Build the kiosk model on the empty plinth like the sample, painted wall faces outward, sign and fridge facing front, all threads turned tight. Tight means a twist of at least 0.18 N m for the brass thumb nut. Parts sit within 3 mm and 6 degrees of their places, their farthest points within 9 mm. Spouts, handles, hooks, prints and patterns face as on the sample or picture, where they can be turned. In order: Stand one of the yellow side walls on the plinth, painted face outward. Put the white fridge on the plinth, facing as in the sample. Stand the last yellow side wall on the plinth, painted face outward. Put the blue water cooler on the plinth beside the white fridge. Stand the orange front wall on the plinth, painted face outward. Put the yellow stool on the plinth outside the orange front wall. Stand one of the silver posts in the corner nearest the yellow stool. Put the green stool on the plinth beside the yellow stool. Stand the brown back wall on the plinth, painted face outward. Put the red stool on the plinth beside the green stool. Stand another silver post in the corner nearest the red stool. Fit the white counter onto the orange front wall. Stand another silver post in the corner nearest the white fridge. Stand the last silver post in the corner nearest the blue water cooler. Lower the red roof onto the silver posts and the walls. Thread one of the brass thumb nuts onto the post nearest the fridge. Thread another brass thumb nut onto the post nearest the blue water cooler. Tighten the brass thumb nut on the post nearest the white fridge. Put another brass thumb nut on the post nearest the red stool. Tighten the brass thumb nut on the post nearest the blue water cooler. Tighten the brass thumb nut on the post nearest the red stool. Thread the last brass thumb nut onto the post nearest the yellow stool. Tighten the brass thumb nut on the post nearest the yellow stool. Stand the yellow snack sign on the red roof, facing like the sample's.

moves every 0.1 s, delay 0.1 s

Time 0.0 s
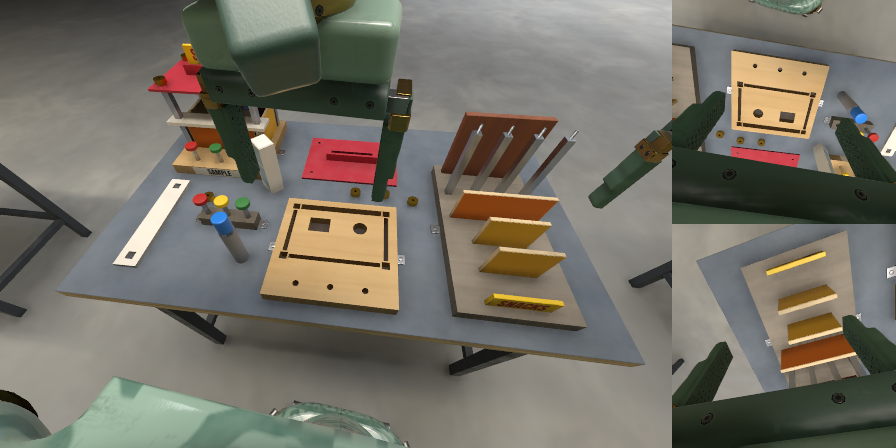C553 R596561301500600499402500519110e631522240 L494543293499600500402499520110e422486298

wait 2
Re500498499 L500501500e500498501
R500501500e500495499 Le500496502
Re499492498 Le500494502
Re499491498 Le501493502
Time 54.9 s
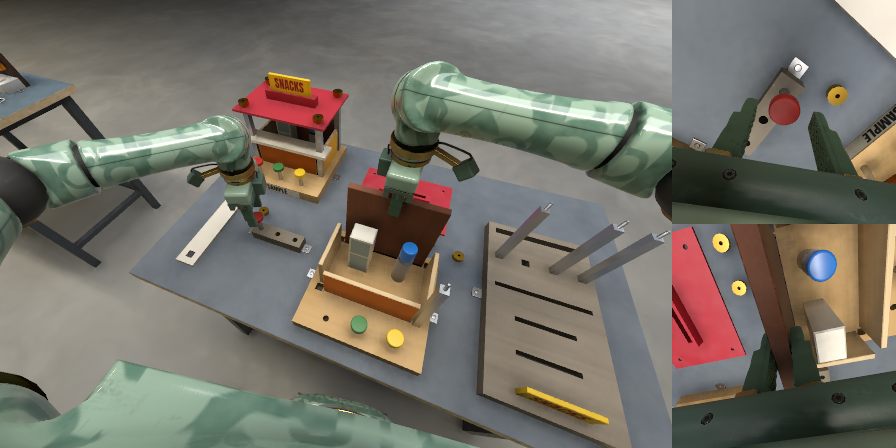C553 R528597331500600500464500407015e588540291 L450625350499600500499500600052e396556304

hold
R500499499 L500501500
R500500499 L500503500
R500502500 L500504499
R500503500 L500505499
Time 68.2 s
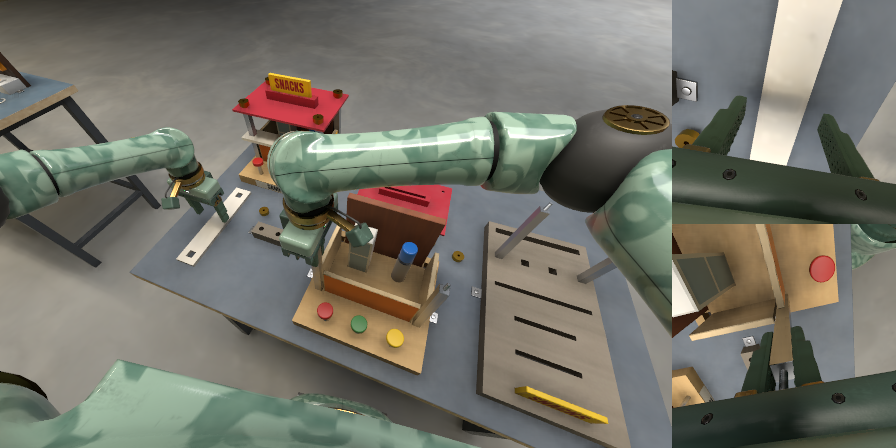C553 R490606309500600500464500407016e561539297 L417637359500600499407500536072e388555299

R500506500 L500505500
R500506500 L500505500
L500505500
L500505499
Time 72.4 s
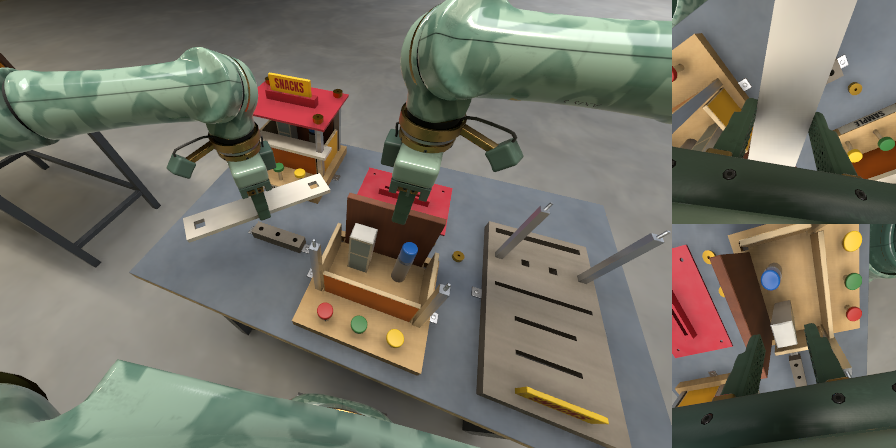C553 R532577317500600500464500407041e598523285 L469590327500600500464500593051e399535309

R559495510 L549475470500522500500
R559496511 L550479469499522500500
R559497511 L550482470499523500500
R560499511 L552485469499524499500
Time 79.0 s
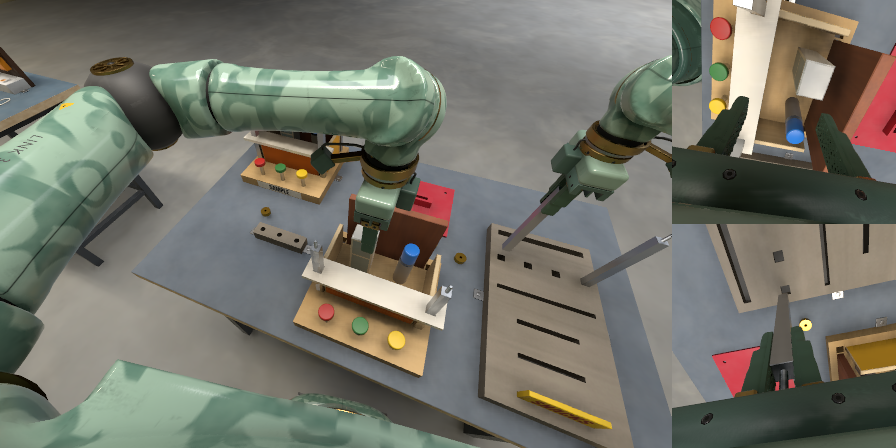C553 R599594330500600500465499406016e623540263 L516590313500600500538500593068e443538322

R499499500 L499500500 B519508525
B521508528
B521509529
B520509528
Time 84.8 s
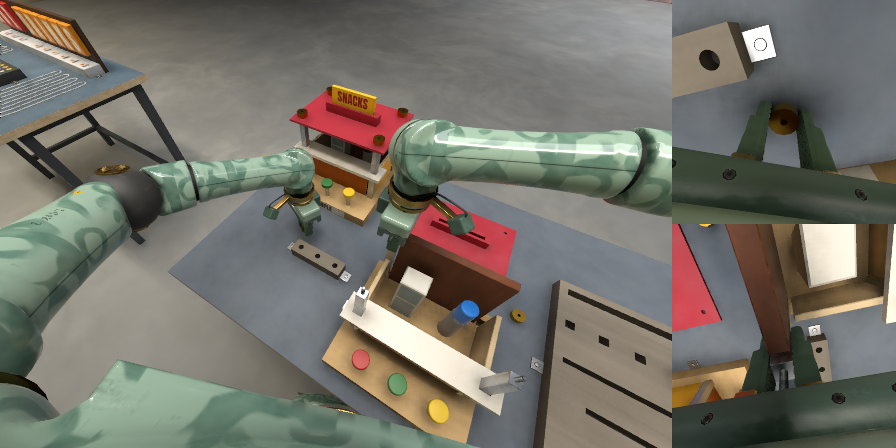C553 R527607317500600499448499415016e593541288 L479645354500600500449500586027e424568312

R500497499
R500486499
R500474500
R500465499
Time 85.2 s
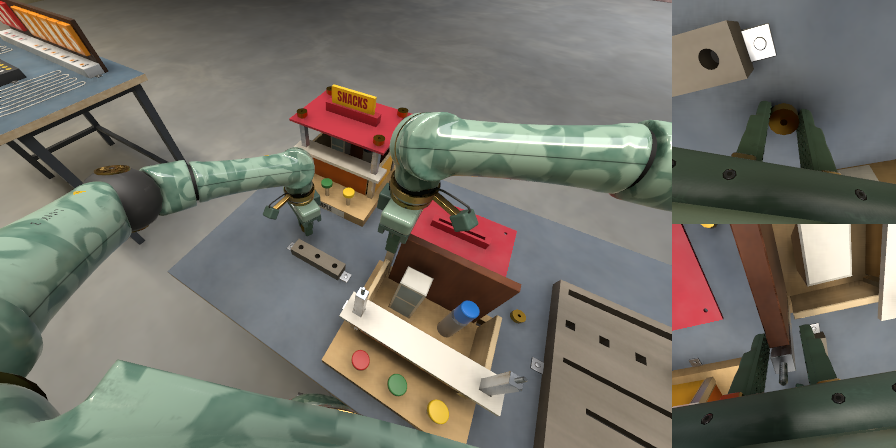C553 R527601317500600499448500415032e594537288 L479645354500600500449500586027e424568312

R503461498
R513463495
R524469490
R538476484
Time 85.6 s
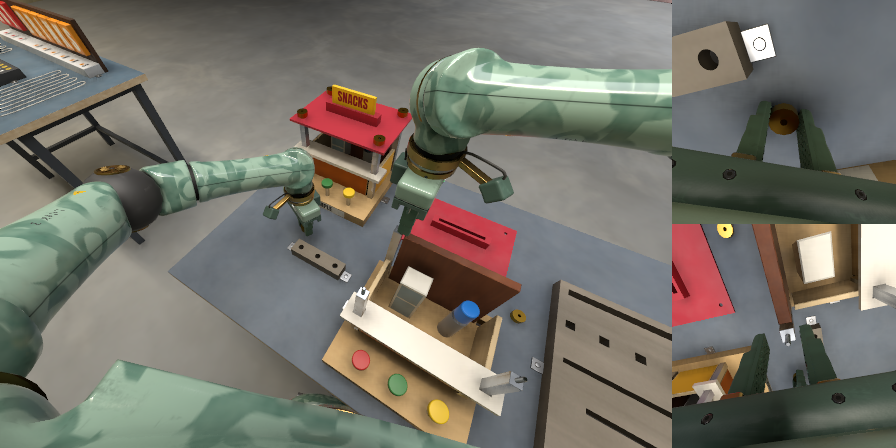C553 R533586315500600500448500415032e599526284 L479645354500600500449500586027e424568312

R550480479
R554484477e544496461
R556487477e541500457
R557490477e538502453
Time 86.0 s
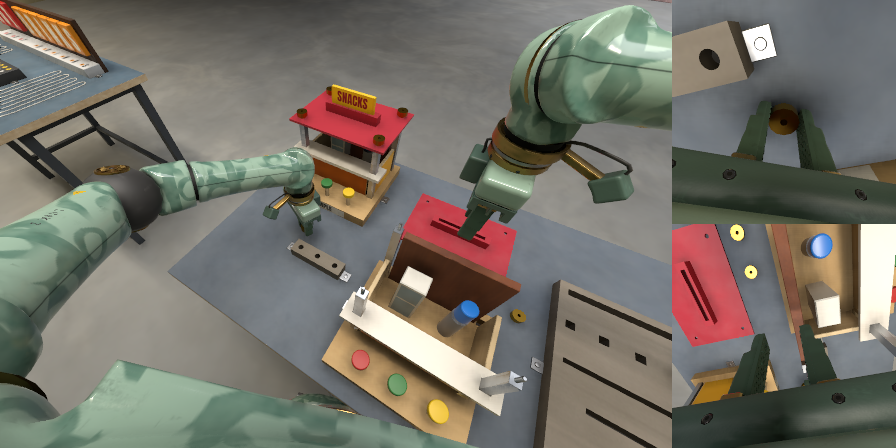C553 R556578306500600500448500415032e618524267 L479645354500600500449500586027e424568312

R557491476499500499509e536505449
R558493476e531508447
R558494476e526509445
R558494476e521509444
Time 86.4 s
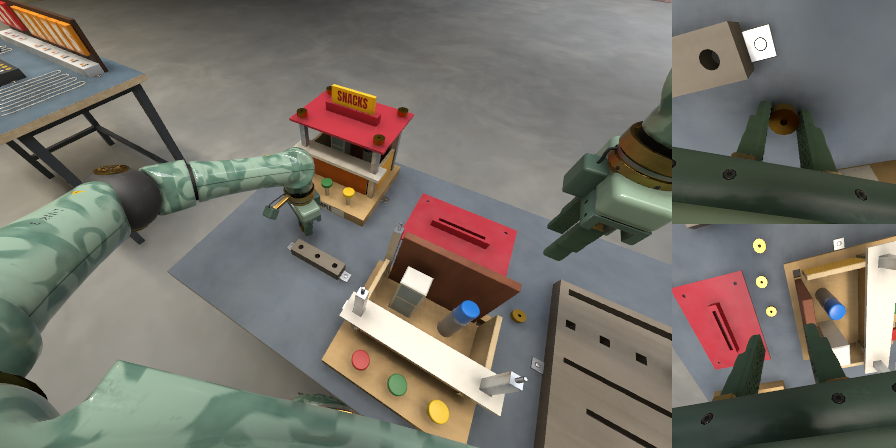C553 R584574294500600500448499415041e632527244 L479645354500600500449500586027e424568312

R556496476
R558497476
R558498477
R557499477
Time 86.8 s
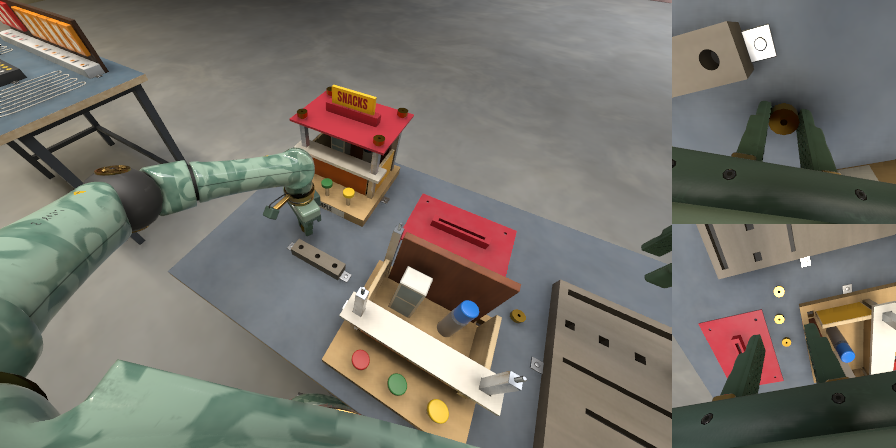C553 R609573285499600500448499415041e636532221 L479645354500600500449500586027e424568312

R558501476
R559502476
R558504476
R558507476
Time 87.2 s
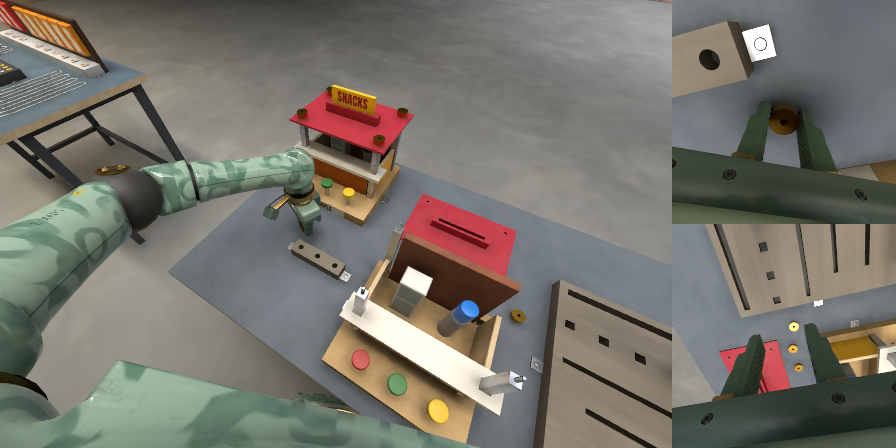C553 R634574275499600500448499414041e635536205 L479645354500600500449500586027e424568312

R557510477
R555515478e496509484 Le500501500
R550522479
R535529485
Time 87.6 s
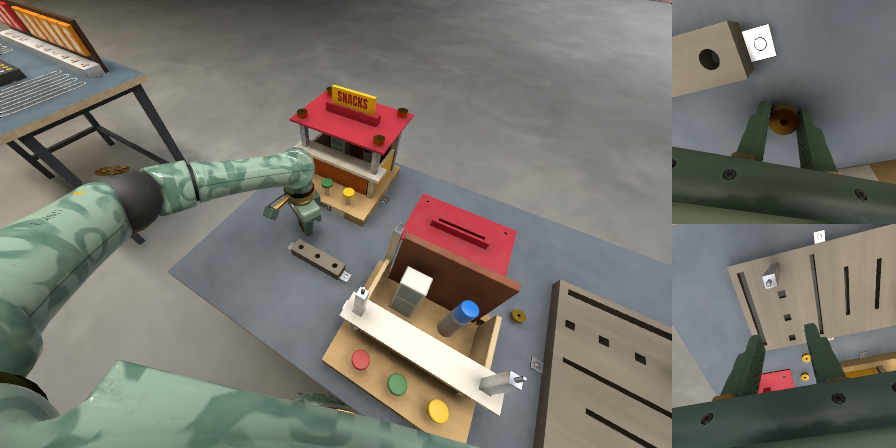C553 R654580267499600500448500415041e634539198 L479645354500600500449500586027e424568312

R520533491
R509534496
R503534498
R500529499
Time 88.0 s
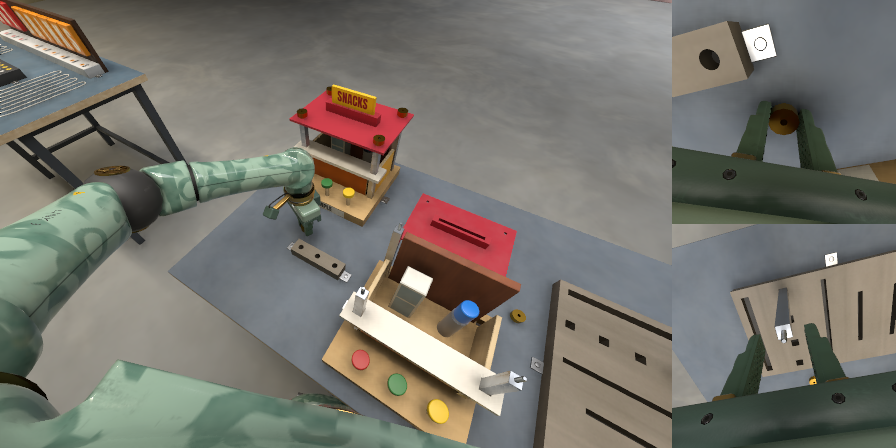C553 R659595264500600499448499415041e633540197 L479645354500600500449500586027e424568312

R500522499
R500513499501500500500
R500504500
hold
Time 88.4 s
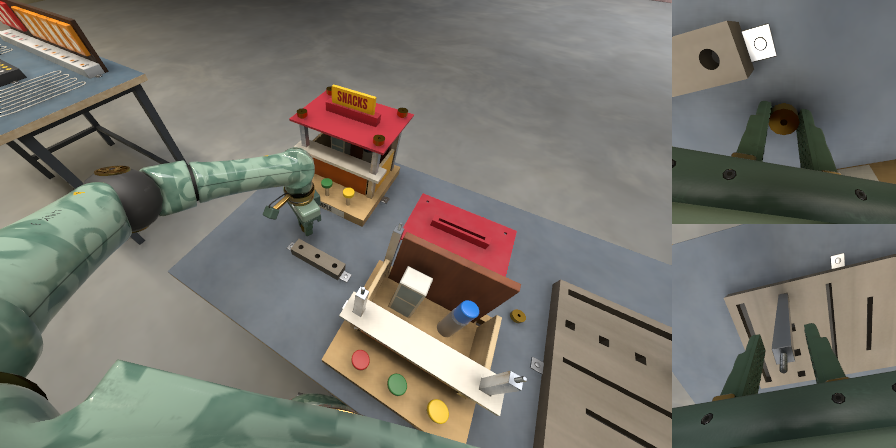C553 R659602264500600500448500415041e633540196 L479645354500600500449500586027e424568312

hold
R500505500
R499511500
R499511499
R500509499
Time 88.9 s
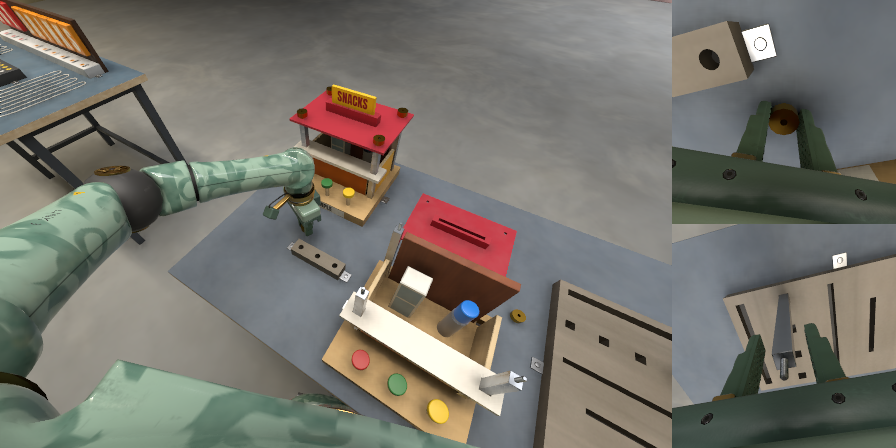C553 R659605264500600500448500415041e633540197 L479645354500600500449500586027e424568312

hold
hold
hold
R500500500500500500460
hold
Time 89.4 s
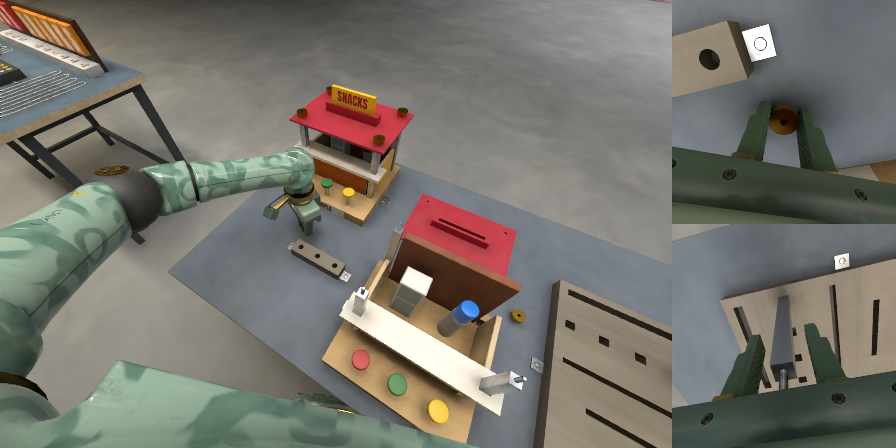C553 R659607265500600500448500415041e633540197 L479645354500600500449500586027e424568312

hold
R499499499
hold
hold
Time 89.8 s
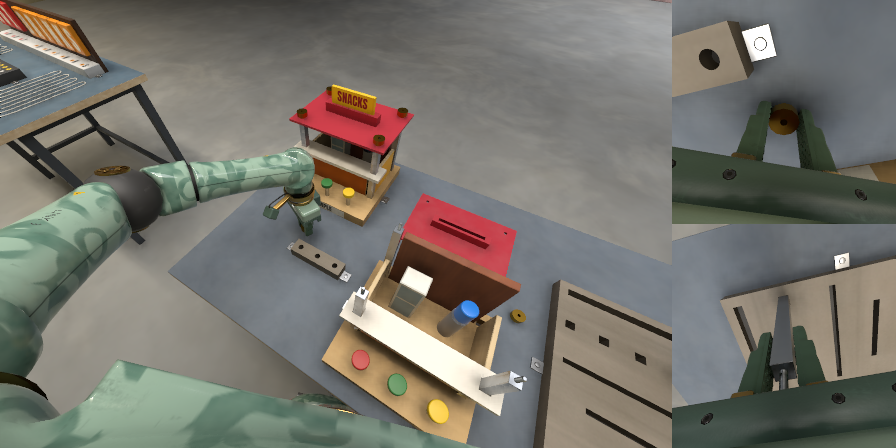C553 R659607264500600500448500415016e633540197 L479645354500600500449500586027e424568312

hold
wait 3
R500489500e499503500
R500478500e499503497
R497471500e500500498
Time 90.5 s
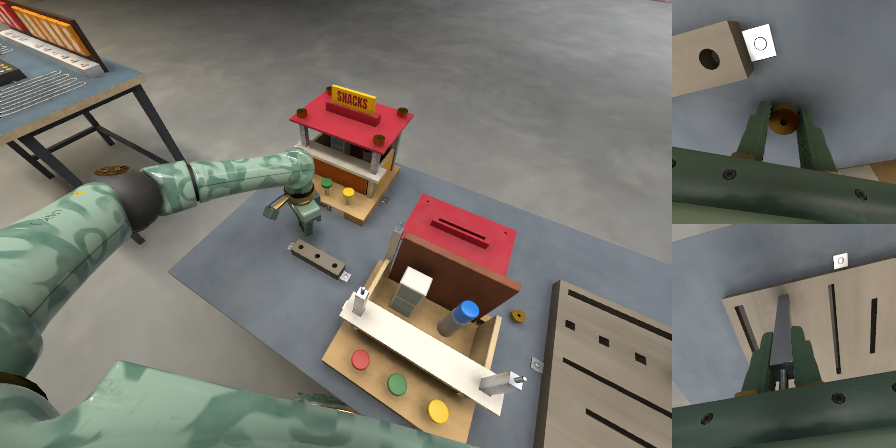C553 R659601264500600500448500415016e633541196 L479645354500600500449500586027e424568312

R491467502e500499500
R478468507
R464472512
R453479515
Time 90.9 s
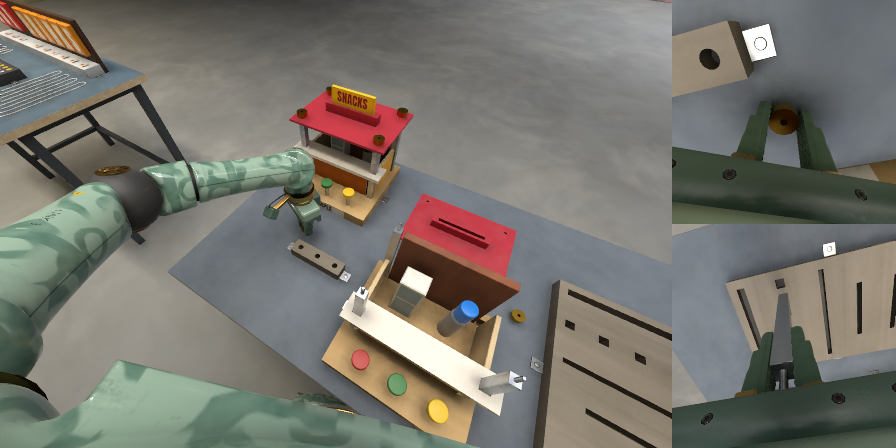C553 R650589267500600500448500415016e633540197 L479645354500600500449500586027e424568312

R447485517
R444490518
R442492518
R442495518
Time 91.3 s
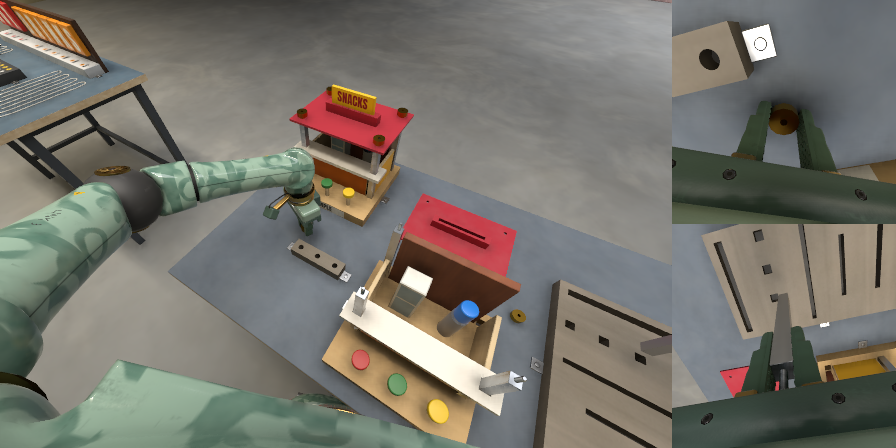C553 R623584276501600500448500415016e635537203 L479645354500600500449500586027e424568312

R442496518
R442498518
R442500518e502489544
R442504518e498487549
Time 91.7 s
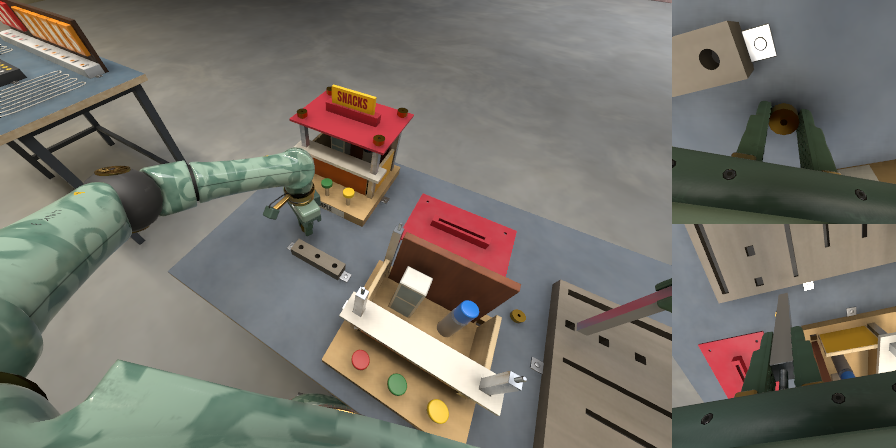C553 R602584283501600500448500415016e636534220 L479645354500600500449500586027e424568312

R445508517
R454515514500500501500
R464521510
R474524504
